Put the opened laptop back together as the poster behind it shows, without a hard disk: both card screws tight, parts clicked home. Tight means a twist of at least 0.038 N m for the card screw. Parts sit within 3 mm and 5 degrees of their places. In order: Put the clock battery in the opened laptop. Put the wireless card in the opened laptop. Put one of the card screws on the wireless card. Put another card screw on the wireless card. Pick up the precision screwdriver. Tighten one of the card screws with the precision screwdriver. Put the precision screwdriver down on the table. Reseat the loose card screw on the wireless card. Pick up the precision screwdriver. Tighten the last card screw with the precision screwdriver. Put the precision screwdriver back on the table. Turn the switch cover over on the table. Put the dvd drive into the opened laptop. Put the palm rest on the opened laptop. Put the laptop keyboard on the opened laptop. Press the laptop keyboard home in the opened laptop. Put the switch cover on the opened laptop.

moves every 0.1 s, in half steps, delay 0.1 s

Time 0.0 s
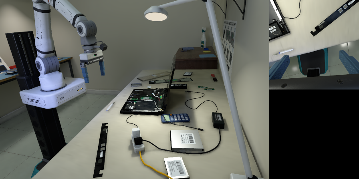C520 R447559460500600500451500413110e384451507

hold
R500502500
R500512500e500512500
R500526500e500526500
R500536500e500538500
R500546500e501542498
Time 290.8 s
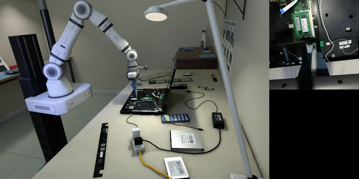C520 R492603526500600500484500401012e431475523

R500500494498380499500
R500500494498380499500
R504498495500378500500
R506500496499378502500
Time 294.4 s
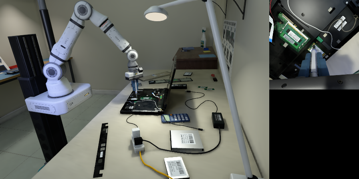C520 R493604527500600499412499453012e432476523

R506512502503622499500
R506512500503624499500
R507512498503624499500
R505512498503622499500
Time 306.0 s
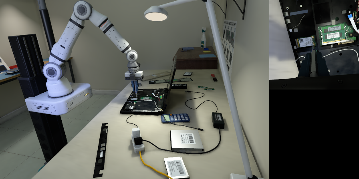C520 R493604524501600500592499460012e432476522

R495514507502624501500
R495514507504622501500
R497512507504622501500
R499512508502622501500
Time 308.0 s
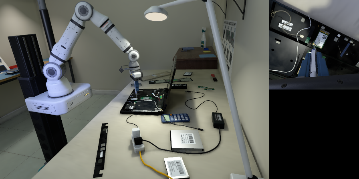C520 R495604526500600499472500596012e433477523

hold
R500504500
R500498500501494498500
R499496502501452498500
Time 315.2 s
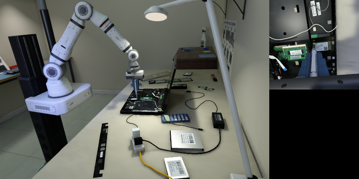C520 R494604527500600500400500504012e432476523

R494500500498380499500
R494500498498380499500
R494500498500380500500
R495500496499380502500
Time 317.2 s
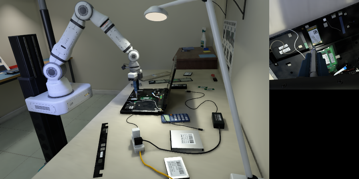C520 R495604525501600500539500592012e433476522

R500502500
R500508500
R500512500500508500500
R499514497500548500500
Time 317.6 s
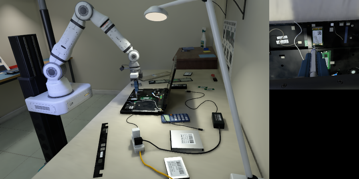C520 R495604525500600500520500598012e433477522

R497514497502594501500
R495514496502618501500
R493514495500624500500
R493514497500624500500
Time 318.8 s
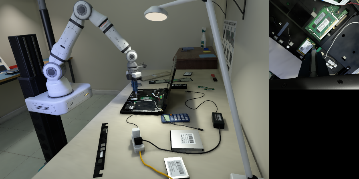C520 R492604525501600499537499407012e432476522

R499514508503624499500
R501514509503624499500
R503514508503622499500
R503514508504622500500
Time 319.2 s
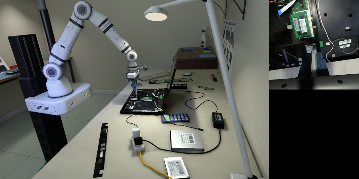C520 R492604526501600499460499408012e432476523

R506514507503622499500
R507514505503622499500
R507512503503622499500
R508514501503624499500
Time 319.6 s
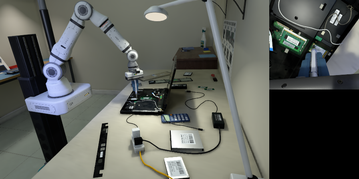C520 R493604527500600499404500473012e432476524

R506514500503624499500
R507514498503622499500
R505514498503622499500
R504514495501624498500
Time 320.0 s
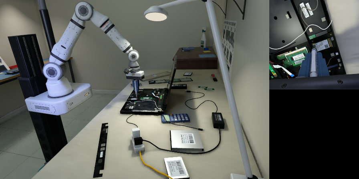C520 R495604527500600500419500558012e433477523

R504514495501616498500
R501514496500574500500
R501514498500528500500
hold
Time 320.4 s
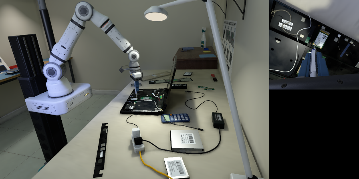C520 R495604526500600500471500596012e434477523

hold
R500504500
R500498500500494500500
R499496502500452500500
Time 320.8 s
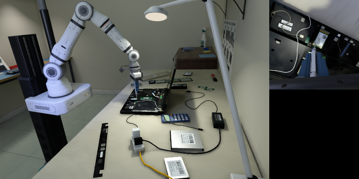C520 R495604526500600500471500596012e433477523

R498496506500406500500
R496498505500384500500
R496500505500380500500
R495500502500380500500
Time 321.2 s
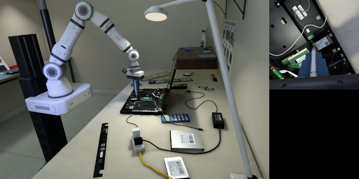C520 R495604527500600500418500557012e433476523

R493500502500380500500
R493500502500380500500
R494500500500380500500
R494500498498380499500
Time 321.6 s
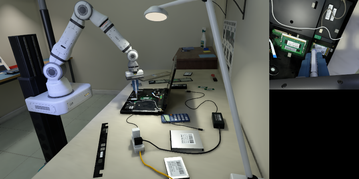C520 R493604527500600500408501461012e432476523

R495500496498378499500
R495500496499378502500
R496500494499380502500
R498500493500380500500
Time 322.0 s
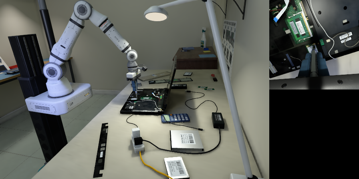C520 R492604527500600500462500407012e432475523

R498500493498380499500
R500500494498380499500
R502500494500378500500
R504498495500378500500
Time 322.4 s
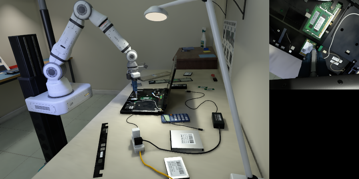C520 R493604525500600500558500419012e432475522

R504500495498380499500
R505500498498380499500
R507500498500380500500
R506498500500380500500
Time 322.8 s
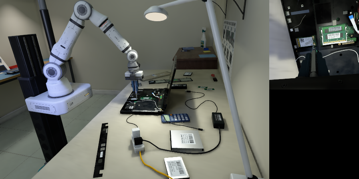C520 R494604524500600500600500494012e432476522

R504498501498378499500
R503500503498378499500
R505500504500380500500
R505500504500380500500
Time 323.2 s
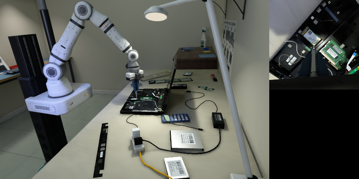C520 R495604525501600500575500566012e432476522

R503500503500388500500
R501500503500428500500
R501502503
R500508500500496500500
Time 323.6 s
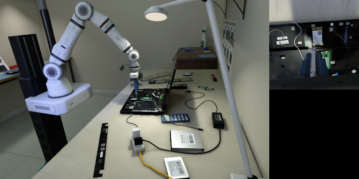C520 R495604525500600500519500598012e433476522

R500512500500508500500
R499512497500550500500
R498514495500594500500
R496514494500618500500
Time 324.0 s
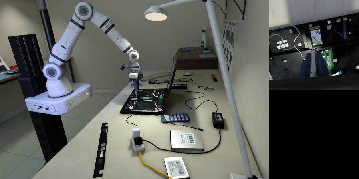C520 R495604525500600500542500591012e433477522

R493514495500622500500
R493514497500622500500
R492514499502624501500
R491514501501624503500
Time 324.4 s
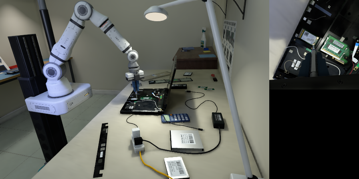C520 R494604524501600500597499525012e433476522

R493514502501622503500
R492514503501622503500
R493514506502624501500
R493514506502624501500
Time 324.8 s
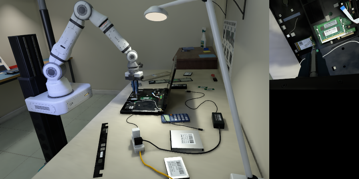C520 R493604525501600499573499432012e432476522

R495514509504622501500
R497514507504622501500
R499512508504622501500
R501514509504624500500
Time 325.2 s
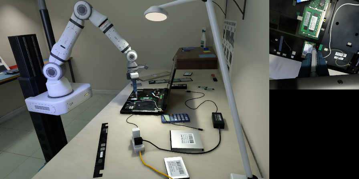C520 R492605525501600499504499400012e432476523

R503514510503624499500
R503514508503622499500
R506512507504622500500
R507512505504622500500
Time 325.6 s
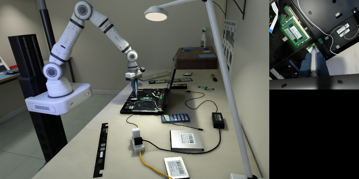C520 R493605527500600498425499434012e432476523

R507512505503622499500
R507512503503624499500
R508512501503624497500
R507512498503622499500
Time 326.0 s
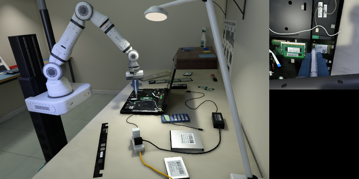C520 R494605527500600499402500518012e433476524

R505514498501622498500
R506514496501624498500
R504512495501616498500
R503512497501574498500
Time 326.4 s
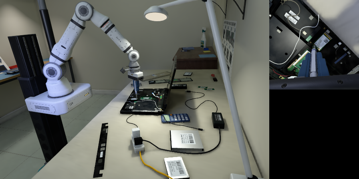C520 R495605526500600500452500588012e434477523

R501512498501528498500
hold
hold
R500504500
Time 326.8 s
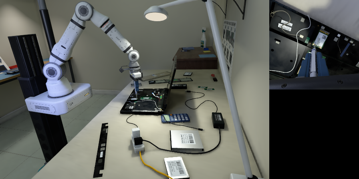C520 R495605526500600500472500596012e434477523

R500498500500494500500
R499496502500452500500
R499496504500406500500
R496498505500384500500
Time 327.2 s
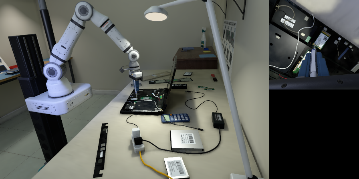C520 R495604527500600500440500580012e433476523

R496500505500380500500
R495500502500380500500
R493500502500380500500
R493500502500380500500
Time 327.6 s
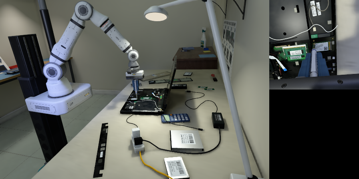C520 R494604527500600500400500504012e432476523

R494500500500380500500
R494500498498380499500
R495500496498378499500
R495500496500378500500
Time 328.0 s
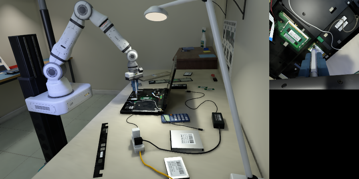C520 R493604527501600500426500433012e432475523

R496500494499380502500
R498500493498380499500
R500500494498380499500
R500500494500380500500
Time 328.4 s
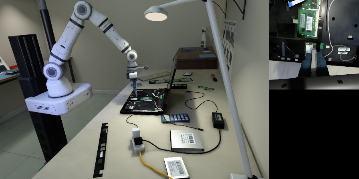C520 R492604526501600500506500400012e431475523

R502500494499378502500
R504500495498378499500
R504500495498380499500
R503498497500380500500
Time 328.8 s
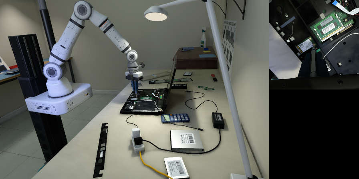C520 R493604525500600500582499442012e432475522

R505498498500380500500
R506500500500380500500
R506500502498378499500
R506500502498378499500
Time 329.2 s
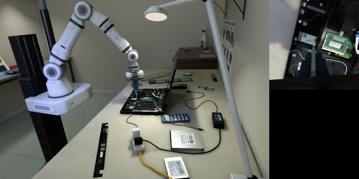C520 R494604524500600500592500538012e433476522

R505498504500380500500
R505500504500380500500
R502500505500388500500
R501500503500428500500
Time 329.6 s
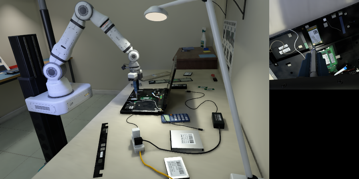C520 R495604525500600500539500592012e433476522

R500502500
R500512500500496500500
R500518500500508500500
R499520497500548500500
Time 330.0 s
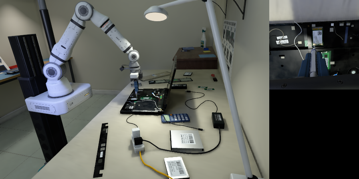C520 R495605525500600500519500598012e433477522

R497520497500594500500
R495520496500616500500
R495520496500620500500
R494520498502622501500
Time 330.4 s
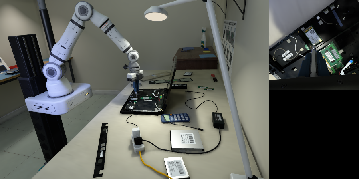C520 R495605525501600500576500565012e433477522

R492520499502622501500
R493520502500622500500
R492520503500622500500
R492520503502622501500
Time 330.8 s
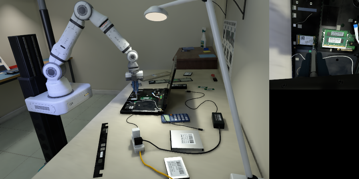C520 R494605524501600499598499483012e433476522

R494520504504622501500
R495520507504620501500
R497520507502620501500
R497520507502622501500
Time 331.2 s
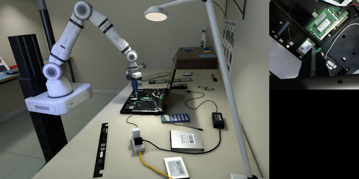C520 R493605525501600499549499413012e432476522

R499520508504622501500
R501520509504622501500
R503520510502622501500
R503520508502620501500
